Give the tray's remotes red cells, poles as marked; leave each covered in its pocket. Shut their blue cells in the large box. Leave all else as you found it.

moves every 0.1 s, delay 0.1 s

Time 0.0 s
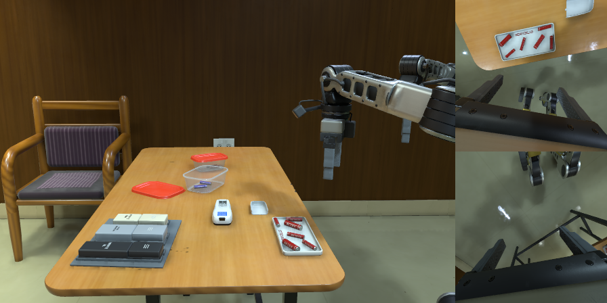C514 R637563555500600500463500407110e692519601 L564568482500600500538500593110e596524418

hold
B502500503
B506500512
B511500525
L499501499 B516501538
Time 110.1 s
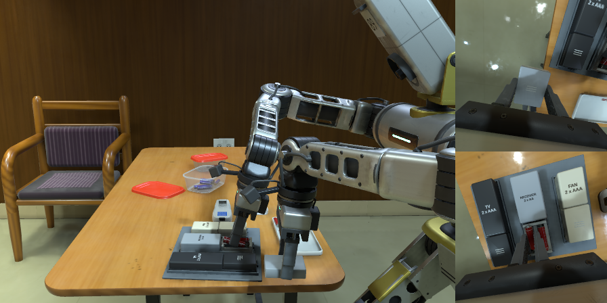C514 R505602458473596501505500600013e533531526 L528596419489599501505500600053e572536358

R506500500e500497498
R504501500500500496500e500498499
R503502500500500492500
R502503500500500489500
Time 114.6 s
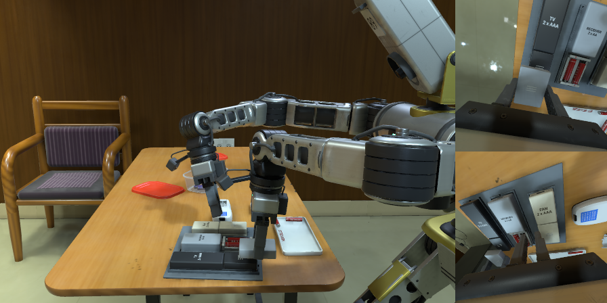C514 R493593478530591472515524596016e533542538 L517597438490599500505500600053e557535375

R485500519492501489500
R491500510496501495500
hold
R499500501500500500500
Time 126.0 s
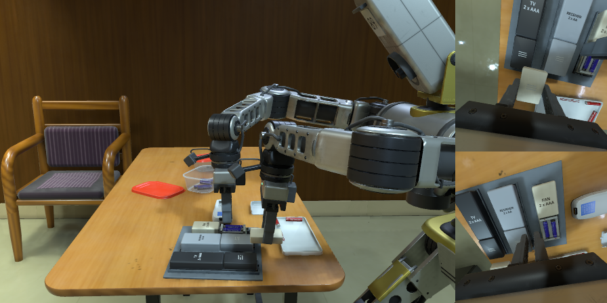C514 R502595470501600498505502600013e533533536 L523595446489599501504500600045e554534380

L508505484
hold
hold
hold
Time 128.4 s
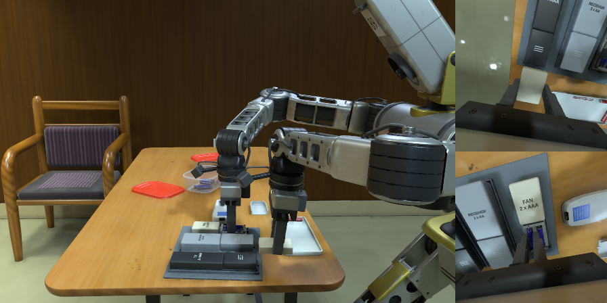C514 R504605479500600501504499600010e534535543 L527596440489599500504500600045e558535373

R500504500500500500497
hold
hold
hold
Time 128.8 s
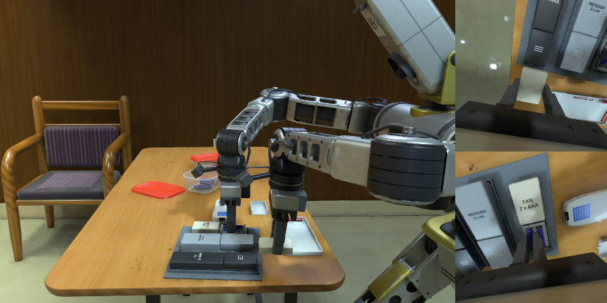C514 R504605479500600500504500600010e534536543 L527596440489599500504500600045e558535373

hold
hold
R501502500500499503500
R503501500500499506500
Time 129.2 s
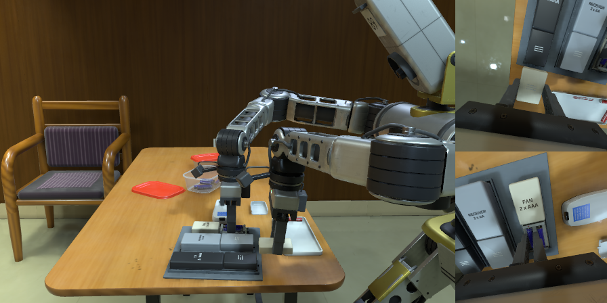C514 R504605479500600500504500600010e534536543 L527596440489599500504500600045e558535373

R503500501501500511500
R502499501501500514500
R502499501501500515500
R501498500501500515500
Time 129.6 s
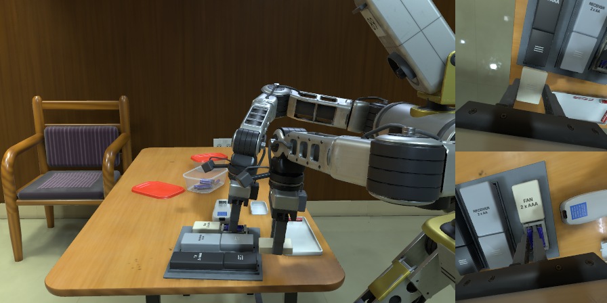C514 R505604479482598501503500600010e535533545 L526596440490599500504500600045e558535373

R500498500500500512500
R499497500500500508500
R497495500
R496492500500500500500
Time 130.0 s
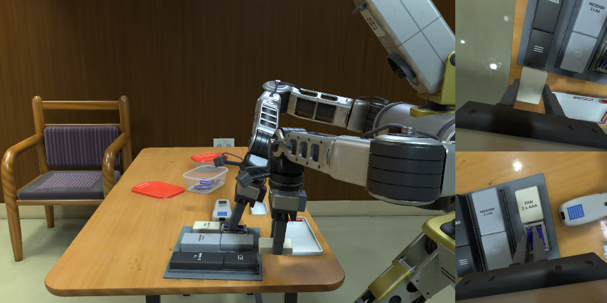C514 R504602479467594501504500600010e536531547 L526596440490599500504500600045e558535373

R496487501500500498500
R496483505500499497500
R494485516500499497500
R492489528501498496500e510494522
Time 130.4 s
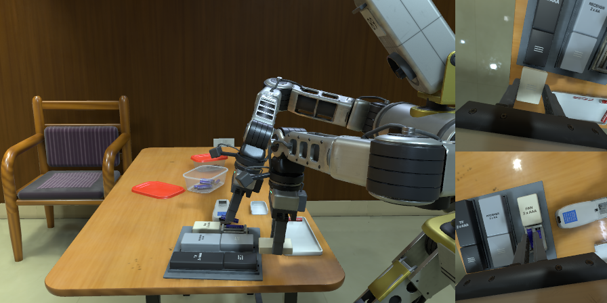C514 R502596481469595501503500600010e537528548 L526596440490599500504500600045e558535373

R490490538501497496500e513495528 Le501496500
R489490543501496496500
R489490545501496496500
R488490545501496496500
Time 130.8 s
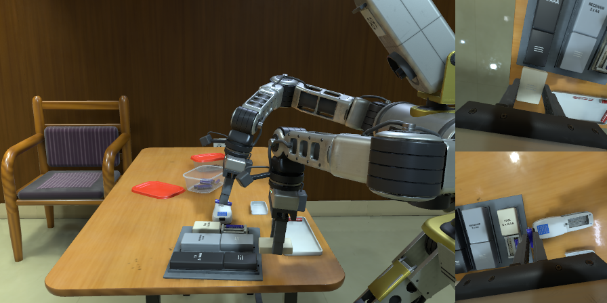C514 R498592498475597501498498600010e542527560 L526596440489599500504500600045e558534373

R488491546501496495500
R488493546501496495500
R488495546501496496500
R488496546501496496500
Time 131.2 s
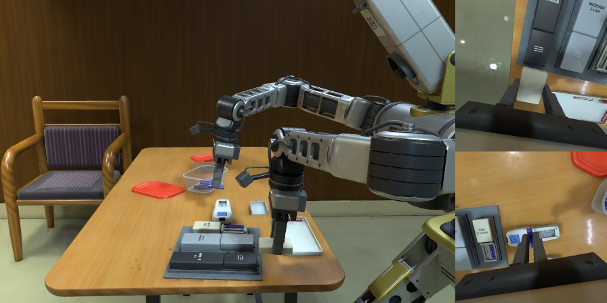C514 R492588521483598501491498600010e551529573 L526596440490599500504500600045e558534373

R488498547501496495500e511501512
R487499547501495495500
R487500546500495496500
R488502546500496496500
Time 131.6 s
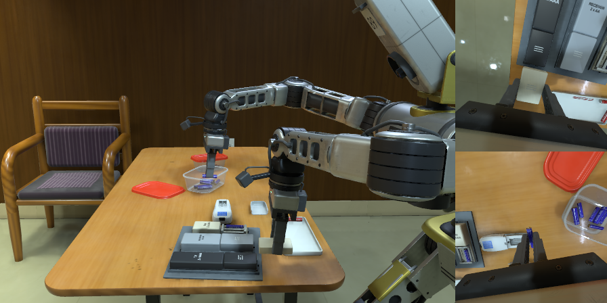C514 R487587539489599501484498599010e554530576 L526596440489599500504500600045e558534373

R488503546501496496500
R488504546501496496500
R488505545501496496500
R489506544500496496500
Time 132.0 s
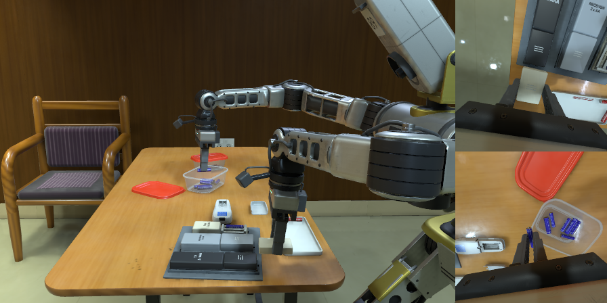C514 R481589560496600500478499598010e554533577 L526596440490599500504500600045e558534373

R491505536500496497500
R493504525501497498500
R496502513
hold
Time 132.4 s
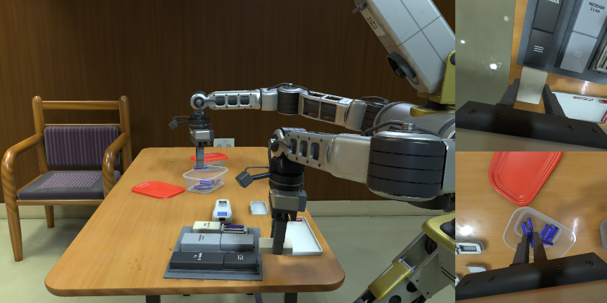C514 R478591573500600500474500596010e550535574 L526596440490599500504500600045e558534373

hold
hold
hold
R498507505
R497516509
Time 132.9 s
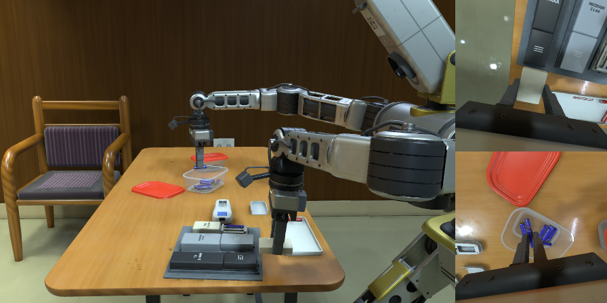C514 R478591574500600501474499596010e550536573 L526596440490599500504500600045e558534373

R498524506
R499527501
R500523500
R500516500
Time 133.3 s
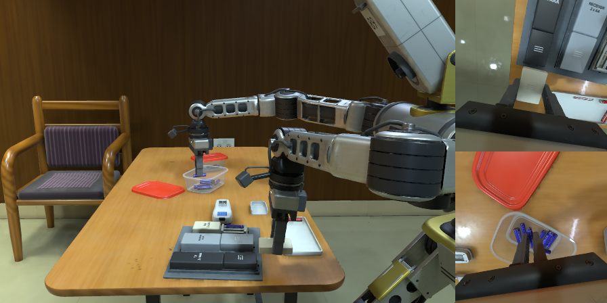C514 R477600576500600501474500596010e549539572 L526596440490599500504500600045e558534373

R500508500
R500504500
hold
hold
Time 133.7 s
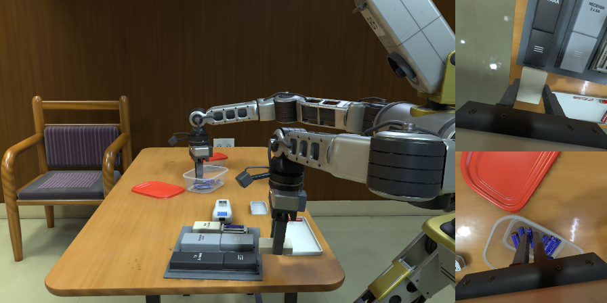C514 R477605576500600501474499596010e549542572 L526596440490599500504500600045e558534373

R500500500
hold
R500500500499500500505
hold
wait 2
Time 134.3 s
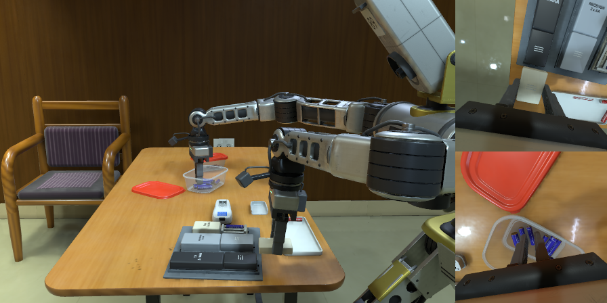C514 R477605576500600500474500596015e549542572 L526596440490599500504500600045e558534373

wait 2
R500489500
R501478498
R508475491500501500500
R517479483500502500500e516484516
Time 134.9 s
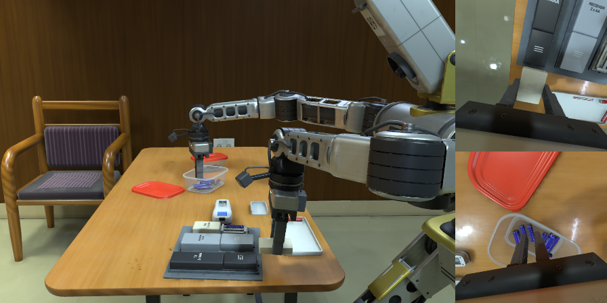C514 R478599575500600500474500596015e551538574 L526596440490599500504500600045e558534373

R524484476500503500500
R528488471500504499500
R533493465500505499500
R539498458500505500500
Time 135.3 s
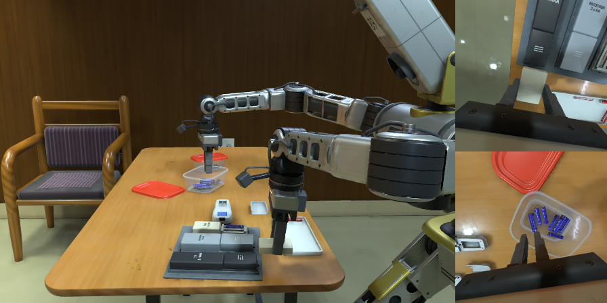C514 R487593566500600500478500598015e558534580 L527596440490599500504500600045e558534373

R543500455500506500500
R544500454499506499500
R543499454499506499500
R543500454500506499500e504495502
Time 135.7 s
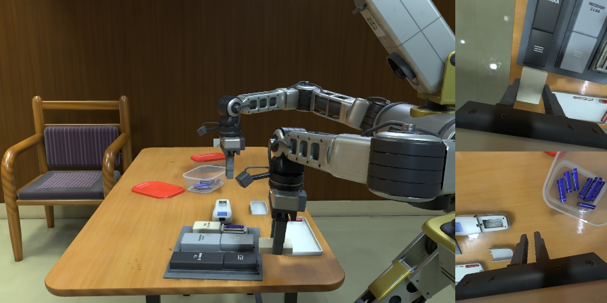C514 R505592547499600501486499599015e566534587 L526596440490599500504500600045e558534373

R543502453500506499500
R543504453499506499500
R543506454499506499500
R543507454499506500500
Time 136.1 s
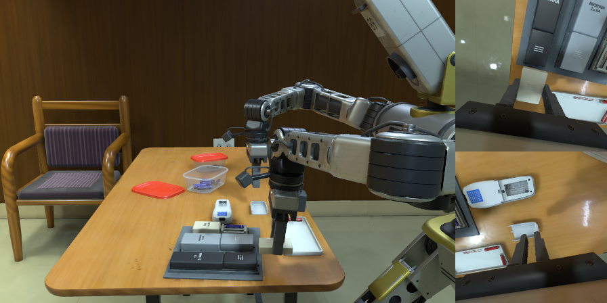C514 R524593527500600501495499600015e565533586 L526596440490599500504500600045e558534373

R542509455499505500500
R539509459499505499500e474491474
R530507468500504499500
R520505477500503499500
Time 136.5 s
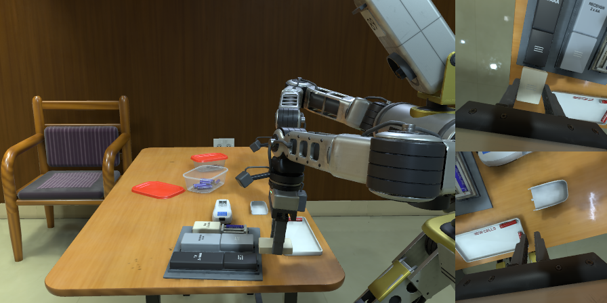C514 R542596508499600500503500600015e556530578 L526596440490599500504500600045e558534373

R510503488
R503501496
hold
hold
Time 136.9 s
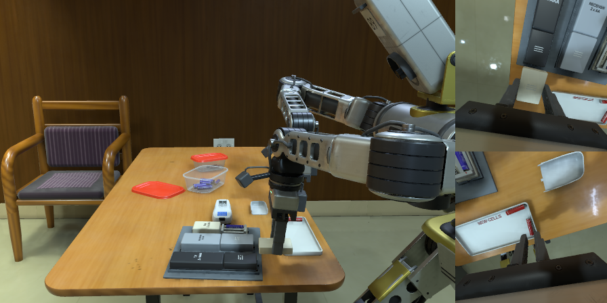C514 R548598502500600501506499600015e551529573 L526596440490599500504500600045e558534373

hold
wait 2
R498504500
R496509500
R496514500
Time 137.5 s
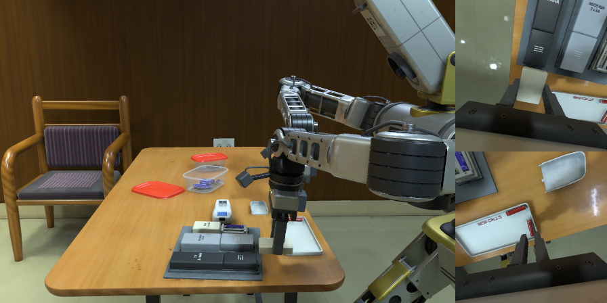C514 R547599502500600500506500600015e551529573 L526596440490599500504500600045e558534373

R496516500
R497514500
R499510500
R500506499
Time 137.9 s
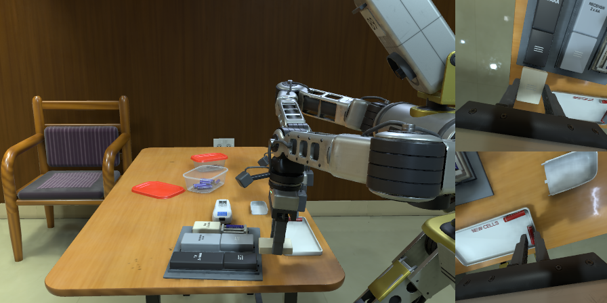C514 R546605502500600500506500600015e550532572 L526596440490599500504500600045e558534373

R500503498
R499501497
R500500496
R500500496
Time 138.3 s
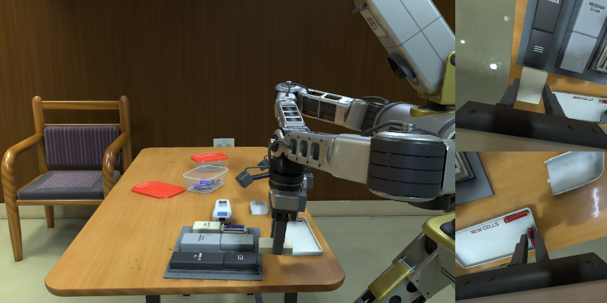C514 R546606501500600500506500600015e549533571 L526596440490599500504500600045e558534373

R500500496
hold
R500502499
R499503500
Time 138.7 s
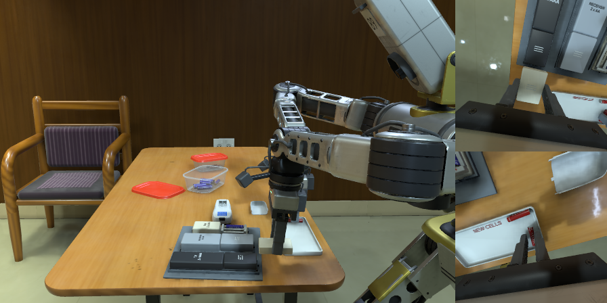C514 R546607500500600500506500600015e547533569 L526596440490599500504500600045e558534373

R499503500
R500501500
hold
hold
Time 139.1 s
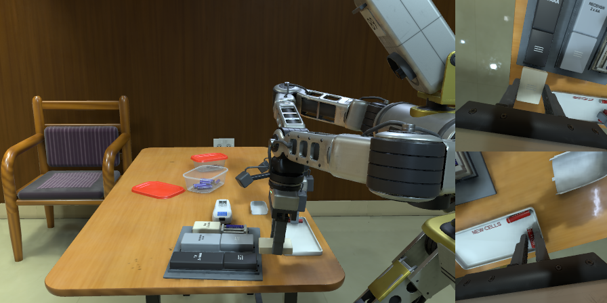C514 R546607500500600500506500600015e547533569 L526596440490599500504500600045e558534373

hold
R500500500499500500495
hold
R500500500500500500497
hold
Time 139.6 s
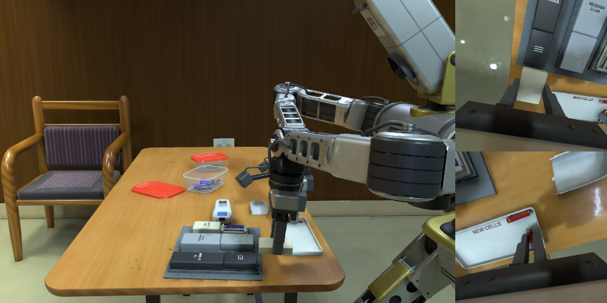C514 R546607500500600500506500600010e547534570 L526596440490599500504500600045e558534373

R500500500500500500497
hold
hold
R500489500
R498479500
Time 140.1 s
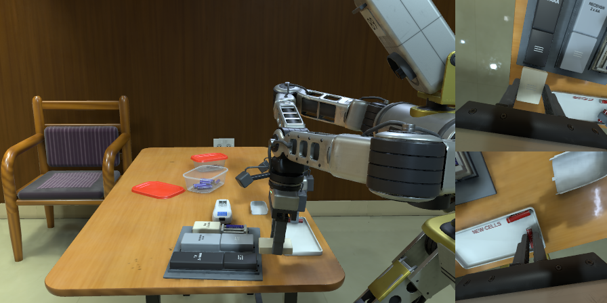C514 R546607500501600500506500600009e547534570 L526596440490599500504500600045e558534373

R489480496
R477485492500499500500e496490492
R466486489e492491485
R458486486500499500500e489493482
